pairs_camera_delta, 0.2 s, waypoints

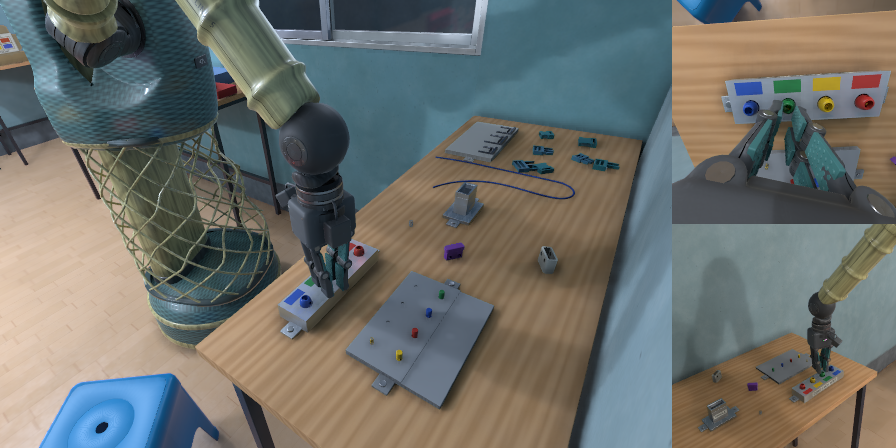R -10 84 594, 7 82 57, 84 -36 41, 15. Camera 465, -7 -82 -57

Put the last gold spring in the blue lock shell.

position x=+0 y=-12 z=-12 rotation rx=+0.1 ry=+0.8 rz=+0.5
